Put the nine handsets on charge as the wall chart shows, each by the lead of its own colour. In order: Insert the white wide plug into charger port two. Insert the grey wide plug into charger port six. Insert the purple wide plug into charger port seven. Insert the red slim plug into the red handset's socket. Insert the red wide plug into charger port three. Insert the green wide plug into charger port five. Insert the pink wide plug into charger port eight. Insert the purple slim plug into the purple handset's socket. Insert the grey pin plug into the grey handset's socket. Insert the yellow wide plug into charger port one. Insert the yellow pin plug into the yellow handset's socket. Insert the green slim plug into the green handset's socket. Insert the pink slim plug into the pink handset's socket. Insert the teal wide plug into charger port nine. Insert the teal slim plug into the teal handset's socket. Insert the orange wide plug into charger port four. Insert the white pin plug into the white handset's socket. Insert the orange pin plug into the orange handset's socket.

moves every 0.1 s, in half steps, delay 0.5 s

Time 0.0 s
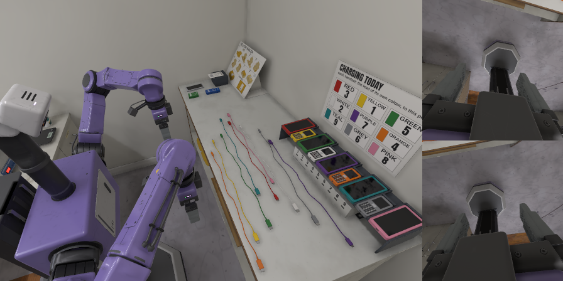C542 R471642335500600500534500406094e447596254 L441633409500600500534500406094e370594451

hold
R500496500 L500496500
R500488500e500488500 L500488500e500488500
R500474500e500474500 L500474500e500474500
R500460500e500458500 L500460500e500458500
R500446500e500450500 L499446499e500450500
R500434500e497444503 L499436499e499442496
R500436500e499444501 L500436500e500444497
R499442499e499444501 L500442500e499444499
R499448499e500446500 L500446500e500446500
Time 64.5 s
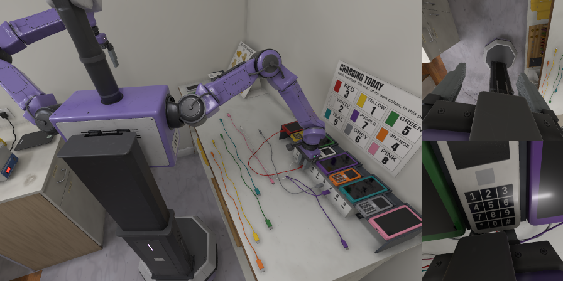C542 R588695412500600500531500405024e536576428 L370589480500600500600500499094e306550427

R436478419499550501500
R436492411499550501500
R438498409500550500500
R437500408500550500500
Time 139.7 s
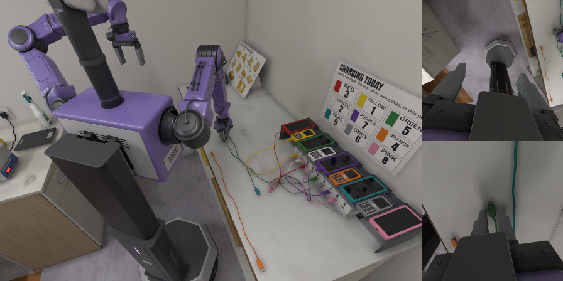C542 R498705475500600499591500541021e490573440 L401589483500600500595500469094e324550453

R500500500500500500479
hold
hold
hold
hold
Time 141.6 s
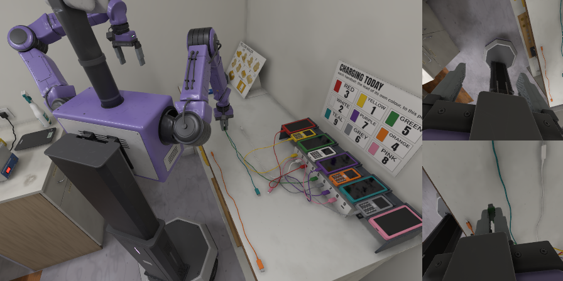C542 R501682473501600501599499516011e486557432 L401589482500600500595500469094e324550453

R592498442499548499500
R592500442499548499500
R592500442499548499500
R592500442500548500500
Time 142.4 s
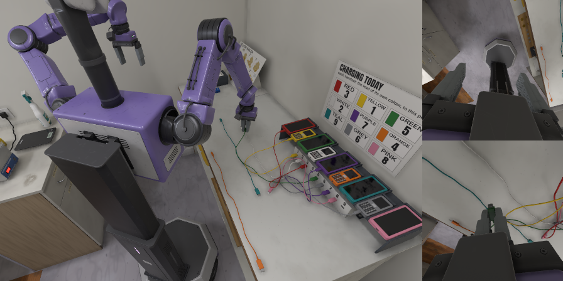C542 R529674455500600500592500461011e497549421 L401589482500600500595500469094e324550453

R592500442499548499500
R592500442500548500500e538518487
R592500442500548500500e540520489
R592502442500548500500
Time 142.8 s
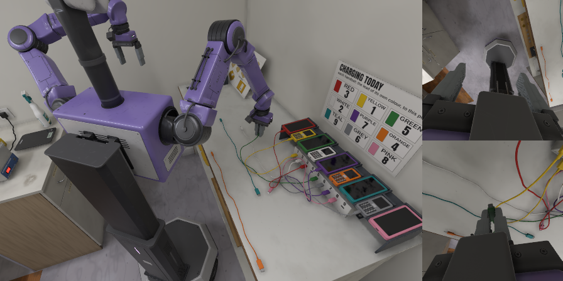C542 R544674446499600500578501437011e505550418 L401589482500600500595500469094e324550453

R592508445499546499500
R588524455500538497500
R578538468500526497500
R558542482501514499500
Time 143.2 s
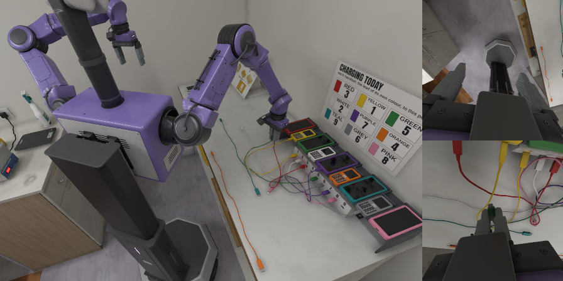C542 R559674436499600500557500418011e512553415 L401589482500600500595500469094e324550453

R538536493
R520524500
hold
hold
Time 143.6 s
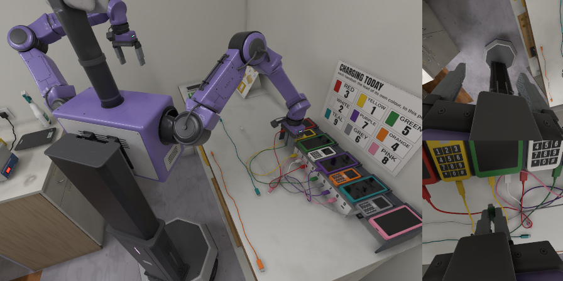C542 R575677427500600500535500406011e520558413 L401589482500600500595500469094e324550453

hold
hold
hold
R503500503
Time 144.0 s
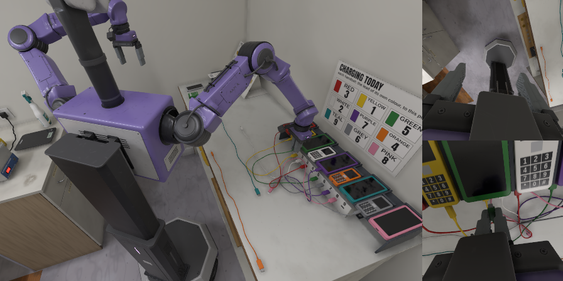C542 R581682426500600500531500405011e526565412 L401589482500600500595500469094e324550453

R508500506
R513500507
R516500507
R514500506
R514500506
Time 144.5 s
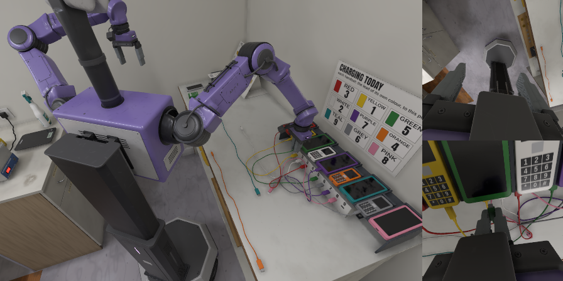C542 R581683426500600500531500405011e527565412 L401589482500600500595500469094e324550453

R520500506
R524500507
R524500507
R518500507
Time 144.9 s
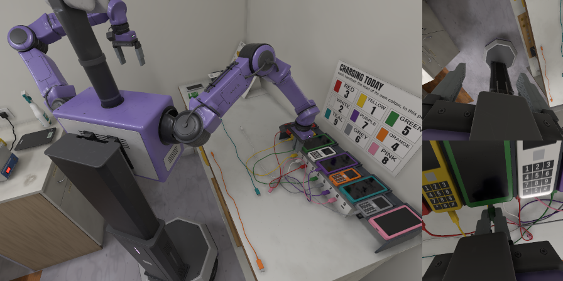C542 R583683427500600500531500405011e527566412 L401589482500600500595500469094e324550453

R507500504
R501500501
R500500500
hold
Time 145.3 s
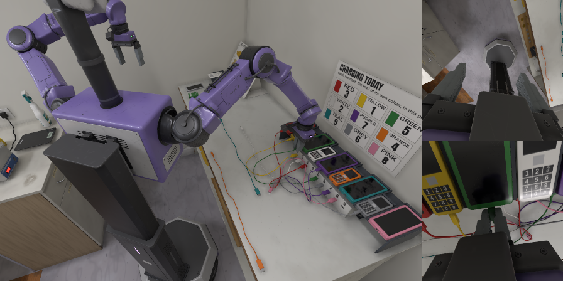C542 R585682427499600500531500405011e528568412 L400589482500600500595500469094e324550453

hold
hold
R500500500500500500510
R500500500500500500509
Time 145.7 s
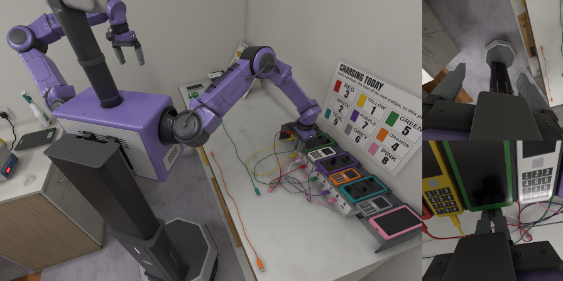C542 R585683427499600500531500405011e528568412 L401589482500600500595500469094e324550453

hold
hold
hold
hold
R492482497
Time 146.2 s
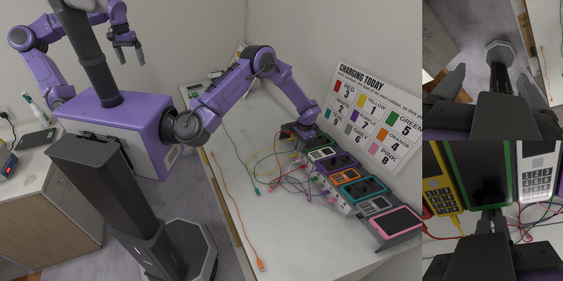C542 R585683427500600500531500405021e528568412 L401589482500600500595500469094e324550453

R482466496
R470458490500502500500
R462464487500506500500
R460474483499516501500
R465484482499528501516
R468492479499540501500
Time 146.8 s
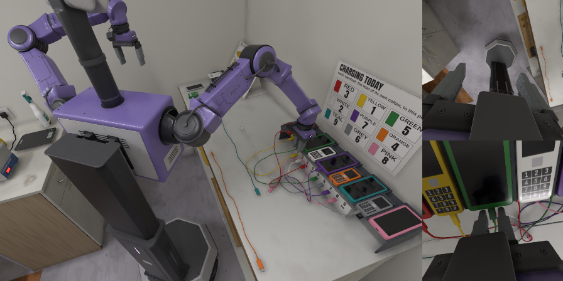C542 R584681427500600500531500405020e528567412 L401589482500600500595500469094e324550453

R469494477500546500500
R470496473500548500500
R470496470500548500500
R472498469500548500500
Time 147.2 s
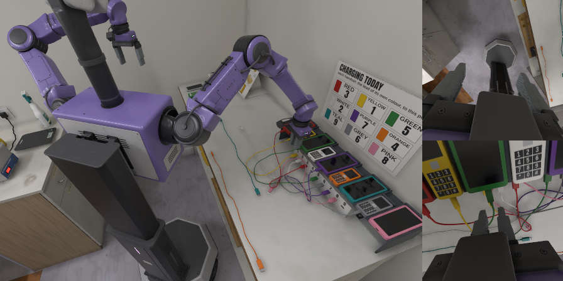C542 R578676425500600500526500403020e523560411 L401589482500600500595500469094e324550453

R475498469500548500500
R475500469499548501500
R476500467499548501500
R476500467500548500500e482492507
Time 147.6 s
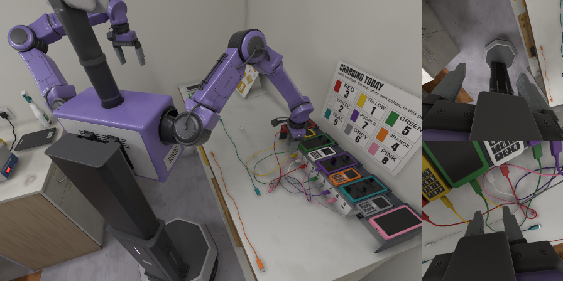C542 R573675421500600500500500400036e519556412 L401589482500600500595500469094e324550453

R476500467500548500500e483492506
R475498466500548500500
R476498467500548500500
R476500467500548500500
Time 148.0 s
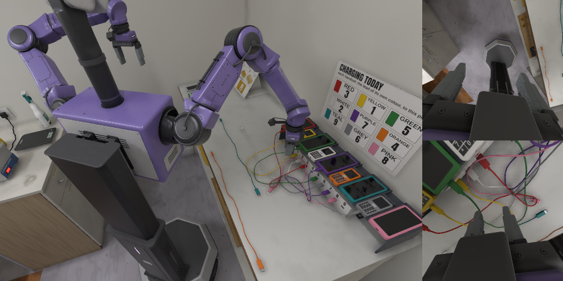C542 R569675416500600500472500404036e517554412 L401589482500600500595500469094e324550453

R476500467500548500500
R475500466500548500500
R475500469500548500500
R476500467500548500500
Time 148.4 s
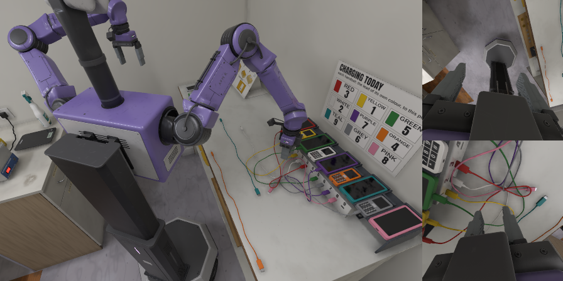C542 R565674410500600500446500416036e514553413 L401589482500600500595500469094e324550453

R476500467499548501500
R475502466499548501500
R476502467500548500500
R476504467500548500500
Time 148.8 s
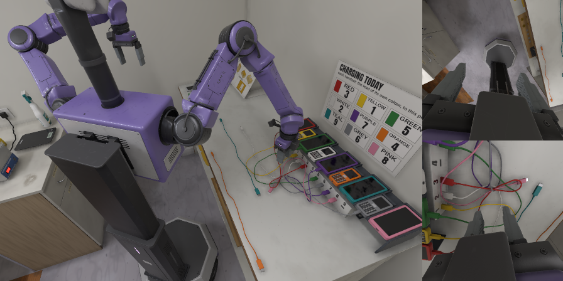C542 R561674405500600500425500434036e512551412 L401589482500600500595500469094e324550453

R476508467500548500500
R477512469500548500500
R476516470500548500500
R480522475500548500500e514510500
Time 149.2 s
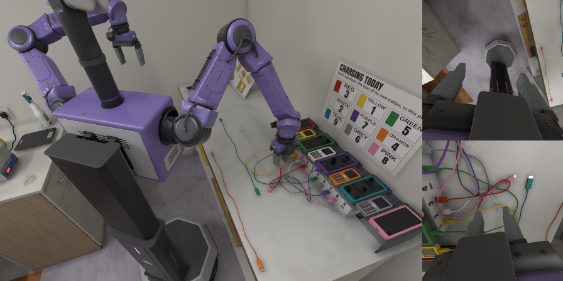C542 R556675399500600500409500458036e511550412 L401589482500600500595500469094e324550453

R482526476500548500500
R486532480500548500500
R487534484500548500500
R492538489500548500500
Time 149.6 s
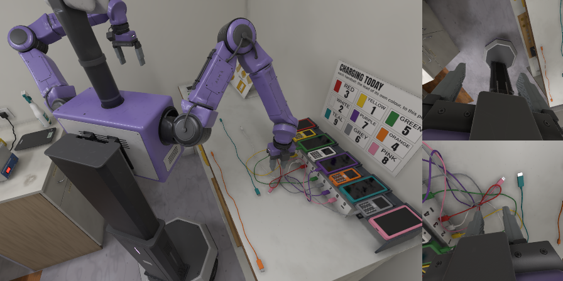C542 R552676394500600500401500484036e512549411 L401589482500600500595500469094e324550453

R494538492500548500500
R497540494500548500500
R497540497500548500500
R499540499500548500500
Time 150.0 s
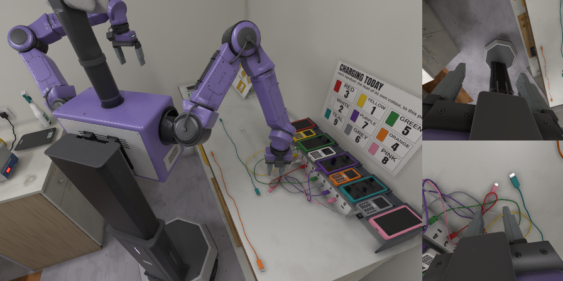C542 R550680390500600500401500513036e515551410 L401589482500600500595500469094e324550453

R500538500500546500500
R500536500500540500500
R500532500500532500500
R500522500500522500500
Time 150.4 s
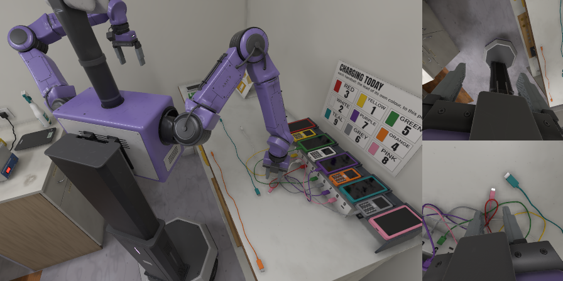C542 R548687389500600500408500540036e520555409 L401589482500600500595500469094e324550453

hold
hold
hold
R489500486500500500483e506496486
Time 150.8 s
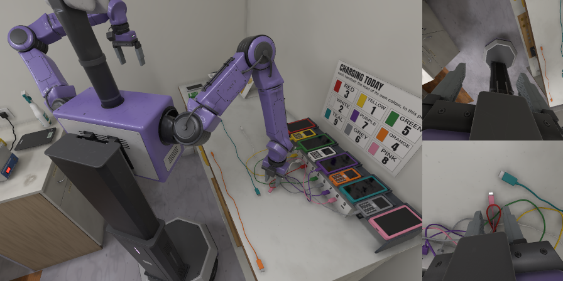C542 R548694389500600500422500562036e525559407 L401589482500600500595500469094e324550453

R479506473500502500500e516494465
R476526470e535508445
R483548477e550528439
R497558494
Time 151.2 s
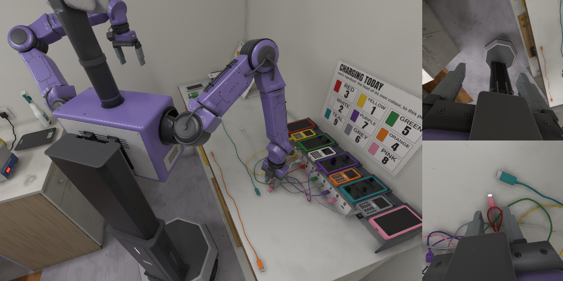C542 R548696389500600500426500568036e527561407 L401589482500600500595500469094e324550453

R508554508
R517538520
R520520525e510518499
R516506518
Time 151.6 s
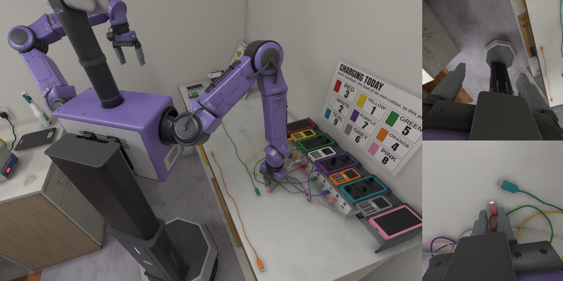C542 R546698385500600500427500568019e530561402 L401589483500600500595500469094e324550453

hold
hold
hold
R501500501
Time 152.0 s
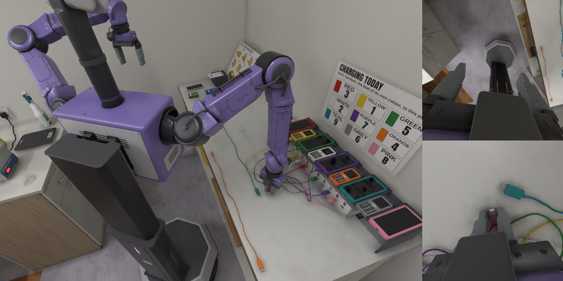C542 R547706386500600500427500568019e537568397 L401589482500600500595500469094e324550453

R501500501500502500481
hold
hold
hold
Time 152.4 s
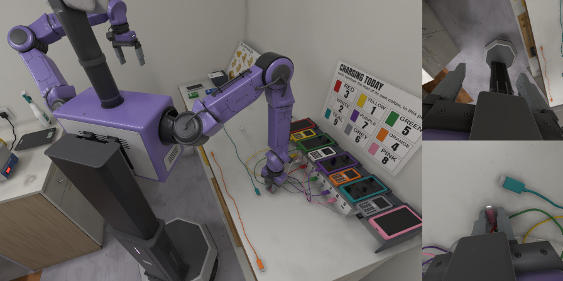C542 R548707388500600500427500568019e537569397 L401589482500600500595500469094e324550453

hold
hold
R496496484500492500500
R492494469500482500500e510492459
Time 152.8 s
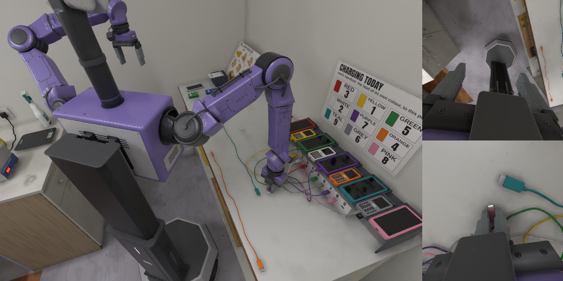C542 R549707388500600500427500569011e537569397 L401589482500600500595500469094e324550453

R492494452500472500500e509494466
R496498442500462500500e506502483
R500500438500458500500e506508497
R503500438500458500500e506510500
R503502446500464500500
R503504458500470500510
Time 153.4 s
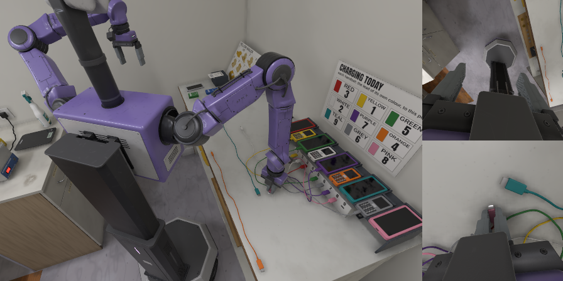C542 R548706386500600500425500566011e537569395 L401589483500600500595500469094e324550453

R500504475500480500509
hold
hold
R500500500
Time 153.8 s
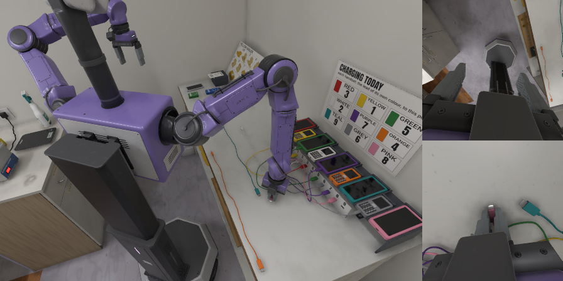C542 R548706377500600500412500547011e538569392 L401589482500600500595500469094e324550453

hold
hold
hold
hold
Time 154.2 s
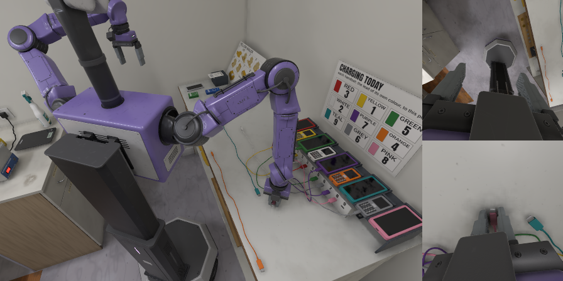C542 R548707371500600500406500535020e539571392 L401589482500600500595500469094e324550453

hold
R504500510500510500500
R508502517500518500500
R508502517
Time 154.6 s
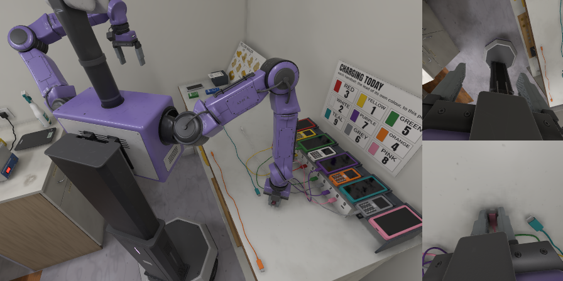C542 R548707371500600500406500535020e539571392 L401589482500600500595500469094e324550453

R506502508499510499500
hold
hold
R499498501
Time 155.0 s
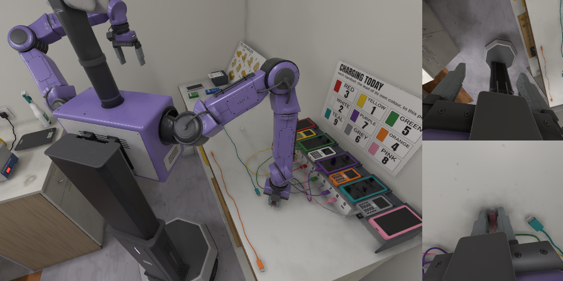C542 R548707371500600500407500536020e539571392 L401589482500600500595500469094e324550453

R499498501500500500480
hold
R500500500
hold
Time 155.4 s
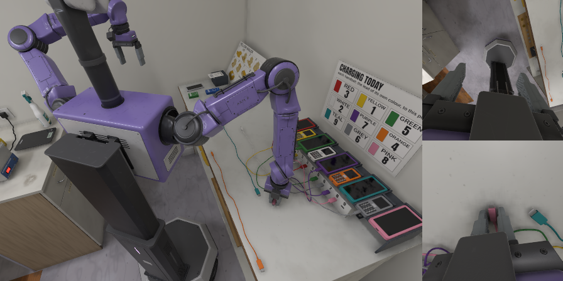C542 R549707373500600500409500542020e539571392 L401589482500600500595500469094e324550453

hold
hold
R496486484
R492472469
